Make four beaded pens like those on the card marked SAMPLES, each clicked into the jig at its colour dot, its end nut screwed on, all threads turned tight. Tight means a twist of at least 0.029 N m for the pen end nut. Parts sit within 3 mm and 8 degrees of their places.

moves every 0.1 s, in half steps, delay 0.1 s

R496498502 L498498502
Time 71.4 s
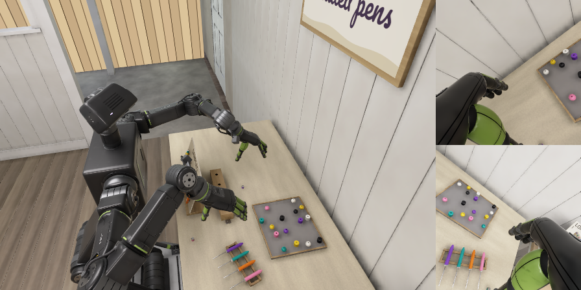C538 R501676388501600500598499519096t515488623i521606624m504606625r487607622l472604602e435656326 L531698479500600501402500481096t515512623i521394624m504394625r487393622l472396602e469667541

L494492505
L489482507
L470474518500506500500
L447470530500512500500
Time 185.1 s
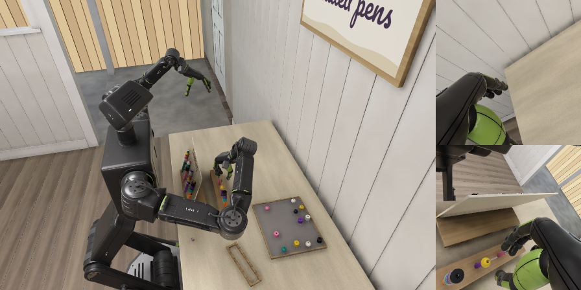C538 R504713471501600501425500566030t515525624i524569626m506569625r490540566l479539560e508688388 L471671579500600500405500470096t515512623i521394624m504394625r487393622l472396602e392671589

R591500468500532500500
R593520467500534500500
R589536468500534500500
R581552471500534500500
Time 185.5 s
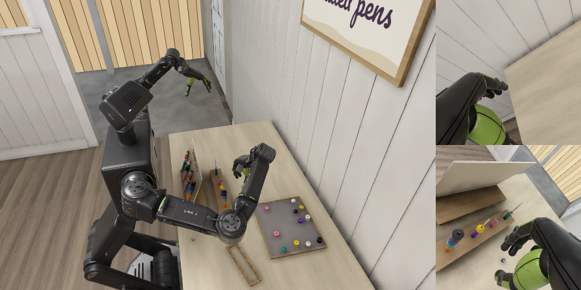C538 R524715464500600501442499582030t515525624i524569626m506569625r490540566l479539560e507686383 L472671579500600500405500470096t515512623i521394624m504394625r487393622l472396602e392671589

R577560473500534498500
R570568474500534498500
R566574474500534498500
R556574478500530498500
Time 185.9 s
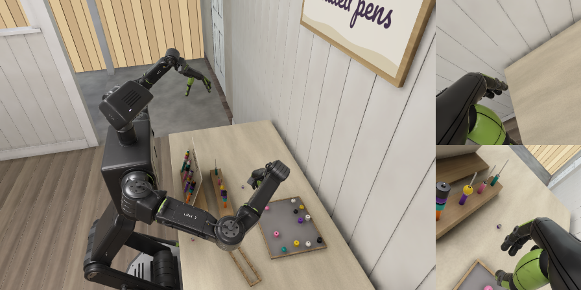C538 R540728459500600501465499594030t515525624i524569626m506569625r490540566l479539560e506691380 L472671579500600500405500470096t515512623i521394624m504394625r487393622l472396602e392671589

R542568483500524498500
R527552489500516500500
R511536495500508500500
R502518498
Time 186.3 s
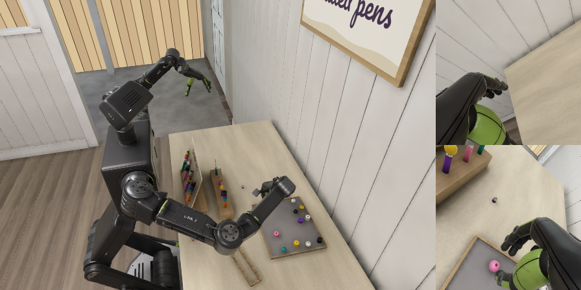C538 R549742456500600501480499598030t515525624i524569626m506569625r490540566l479539560e504696380 L472671579500600500405500470096t515512623i521394624m504394625r487393622l472396602e392671589

R498506498500500498500
hold
hold
R500504498
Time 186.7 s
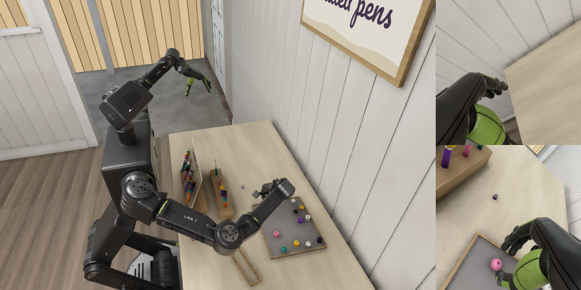C538 R549744456501600501481500598030t515525624i524569626m506569625r490540566l479539560e504697380 L472671579500600500405500470096t515512623i521394624m504394625r487393622l472396602e392671589

R500512498
R498522500
R498526498
R498524498
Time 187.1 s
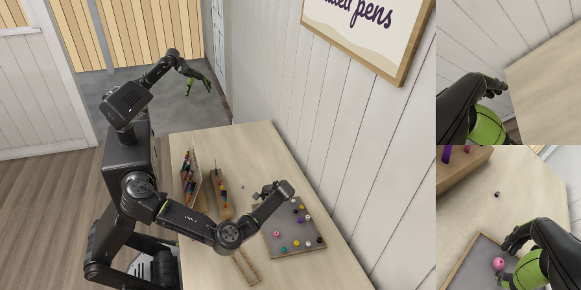C538 R549747457501600501480500598030t515525624i524569626m506569625r490540566l479539560e504698381 L472671579500600500405500470096t515512623i521394624m504394625r487393622l472396602e392671589

R498518496
hold
hold
R500498498
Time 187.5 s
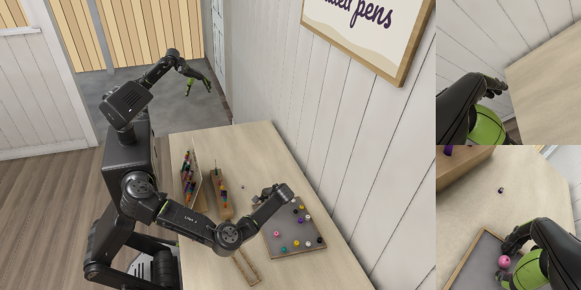C538 R549751456501600501480500598030t515525624i524569626m506569625r490540566l479539560e503700381 L472671579500600500405500470096t515512623i521394624m504394625r487393622l472396602e392671589

hold
Rt500505500i500494500m500496500
hold
Rt500505500i500494500m500496500
R498498498t500504500i500494500m500496500
Rt500504500i500494500m500496500
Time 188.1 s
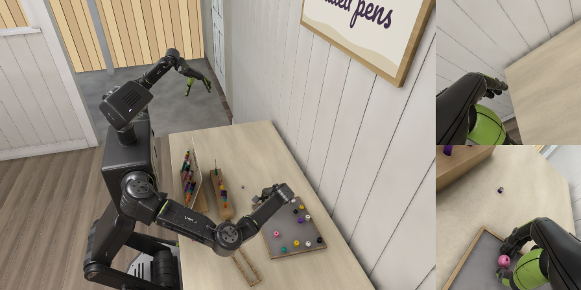C538 R550751456501600501480500598020t515529624i524564626m506565625r490540566l479539560e503700381 L472671579500600500405500470096t515512623i521394624m504394625r487393622l472396602e392671589

Rt500504500i500494500m500496501
Rt500499500i500499499m500496500
Rt500499500m500495500
Rm500497500
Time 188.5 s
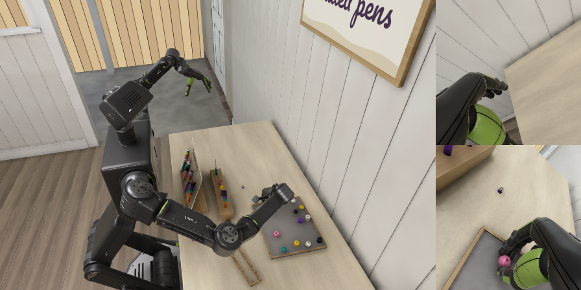C538 R549751456501600501480500598014t515531625i524559626m506560626r490540566l479539560e503700381 L472671579500600500405500470096t515512623i521394624m504394625r487393622l472396602e392671589

Rt501507498i499496499m500499499r500500499l500500499
Rt501510498i499494500r500500497l500500497
Rt500508498i500496500
R498496498t500506499i500496499r500500497
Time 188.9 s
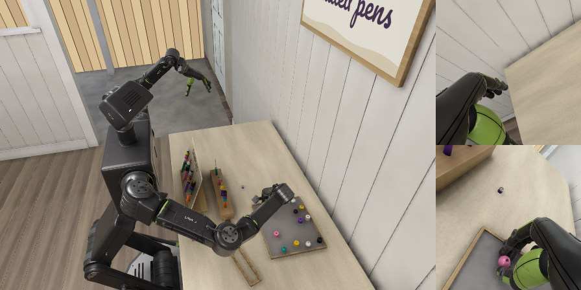C538 R549751456501600501480500598012t515532624i524558625m506559625r490540565l479539559e503700381 L472671579500600500405500470096t515512623i521394624m504394625r487393622l472396602e392671589

R498486498i499495498m500497499r500500497l500500498
R498474498t501506499l500500498
R492456501t501507498r500500497l500501498
R480442504r500501498l501501498
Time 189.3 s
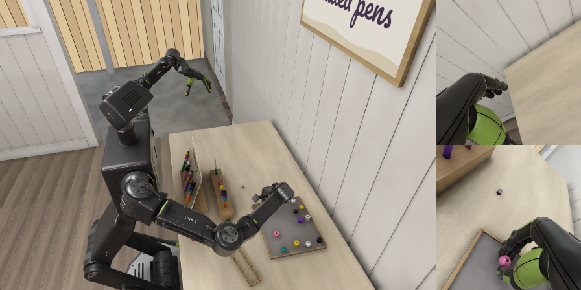C538 R549748457501600501480500598012t514532625i524558625m506560625r490540561l479539556e503699381 L472671579500600500405500470096t515512623i521394624m504394625r487393622l472396602e392671589

R455432513500496500500
R434430520502492500500r500501498l500501498
R418434523502490500500
R414438524500490500500t502508498i499495499m500497499r499501498
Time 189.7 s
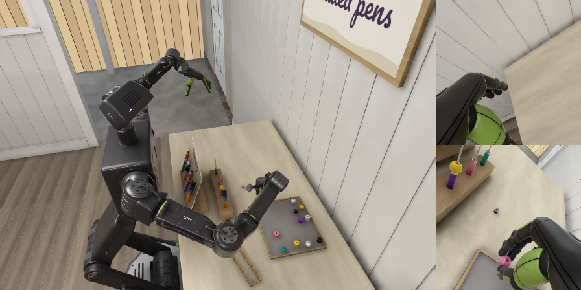C538 R538733460501600501477499597012t515532624i524558625m506560625r491541559l479541553e503693376 L472671579500600500405500470096t515512623i521394624m504394625r487393622l472396602e392671589

R411440528500490500500t502509498l500500499
R409444528500492502500i499494498r499501498
R409444528500490502500l500501499
R410446526500490502500
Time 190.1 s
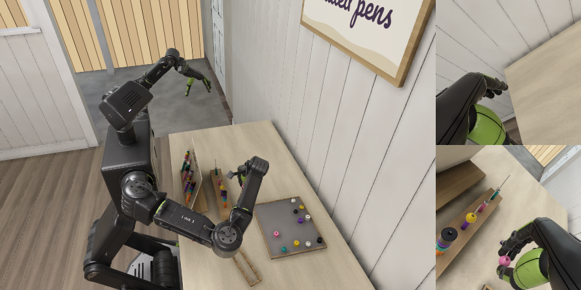C538 R521722465502600501471500596011t515533624i524558626m506560625r490542557l478541552e504690375 L472671579500600500405500470096t515512623i521394624m504394625r487393622l472396602e392671589

R418454523500492502500
R430464520502494500500
R449478514
R469490508
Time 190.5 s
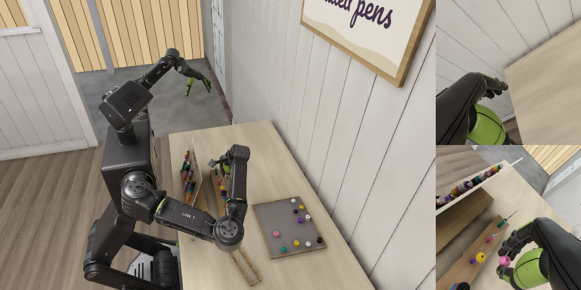C538 R504713471502600501465500594011t515533625i524557626m507560625r490542556l478542552e505686377 L472671579500600500405500470096t515512623i521394624m504394625r487393622l472396602e392671589

R484498502
hold
hold
hold
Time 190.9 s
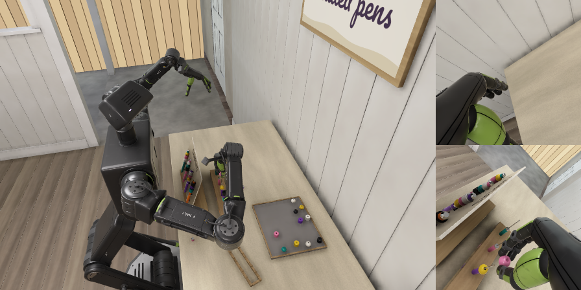C538 R500712472502600501465499594011t515533625i524557626m507560625r490542556l478542552e506685378 L472671579500600500405500470096t515512623i521394624m504394625r487393622l472396602e392671589

hold
hold
R498510496
R497520494
R497522494
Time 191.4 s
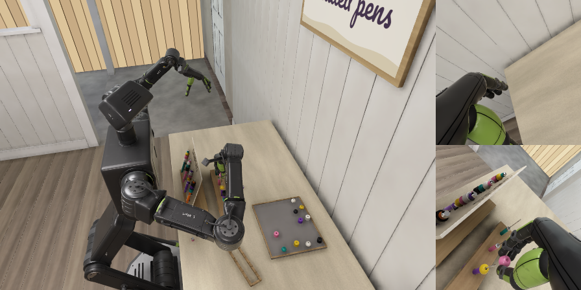C538 R499714472501600501465499594011t515533625i524557626m507560625r490542556l478542552e505686378 L472671579500600500405500470096t515512623i521394624m504394625r487393622l472396602e392671589

R498516496500500500500
R498514498
R498512498
R498506498
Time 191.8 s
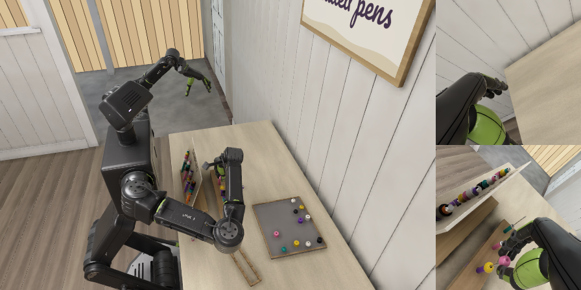C538 R499718472501600501465499594011t515533625i524557626m507560625r490542556l478542552e505688377 L472671579500600500405500470096t515512623i521394624m504394625r487393622l472396602e392671589

hold
hold
R500520498
R500540498
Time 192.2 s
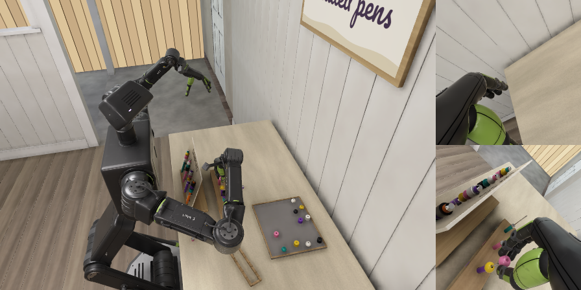C538 R499719472501600501465499594011t515533625i524557626m507560625r490542556l478542552e505689377 L472671579500600500405500470096t515512623i521394624m504394625r487393622l472396602e392671589

R498542496
R498532496500500500500
R498518496
hold
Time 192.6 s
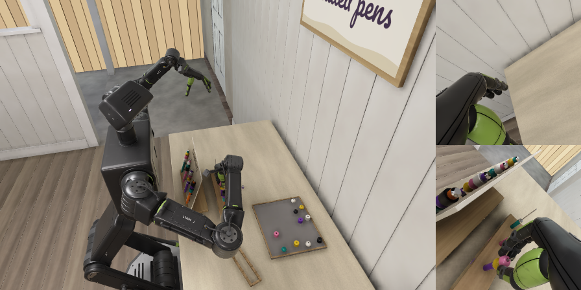C538 R499727471501600501465500594011t515533625i524558626m507560625r490542556l478542552e503693376 L472671579500600500405500470096t515512623i521394624m504394625r487393622l472396602e392671589

R500498498500500500500
hold
Rt501506498i499495498m500498499
Rt500502500i499498500m500499500
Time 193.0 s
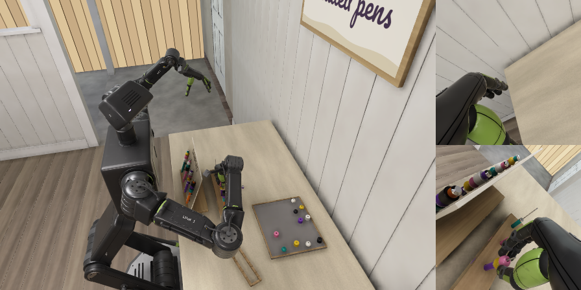C538 R499727471501600501465500594011t515533625i524558626m507560625r490542556l478542552e503693376 L472671579500600500405500470096t515512623i521394624m504394625r487393622l472396602e392671589

R498496498t500499500i500501500m500501500
Rt500497500i500503500m500503500
Rt500495500i500505500m500505500
Rt500491499i500512499m500510499r500500502l501498503
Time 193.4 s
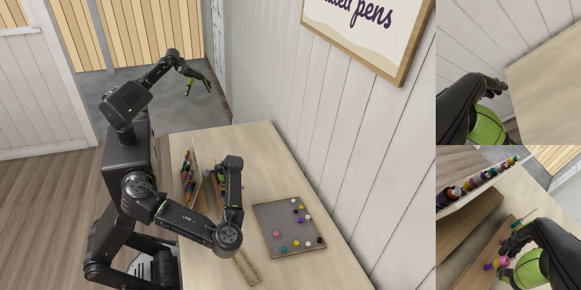C538 R499727471501600501465500594015t515530625i524560626m507562625r490542556l478542552e503693376 L472671579500600500405500470096t515512623i521394624m504394625r487393622l472396602e392671589

Rt500494500i500509500m500507500r500498506l500499503
Rt500497500m500504500r500500505l501498505
R500490498i499501500r500499503l500500503
R500478498t500501500r500500502l500500503
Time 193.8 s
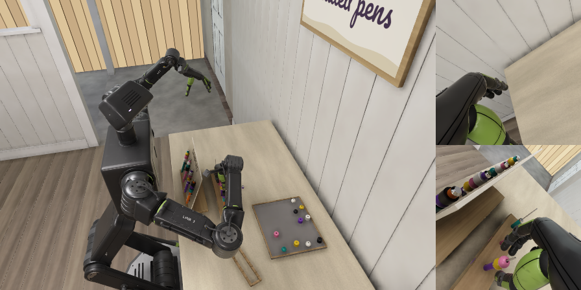C538 R499727471501600501465500594031t515524625i524569626m507569625r490541561l478540556e503693376 L472671579500600500405500470096t515512623i521394624m504394625r487393622l472396602e392671589

R500456498r500500502l500500502
R500440496r500500502
R517442492500502500500r500500502
R540454483500508500500r500500502l501500501
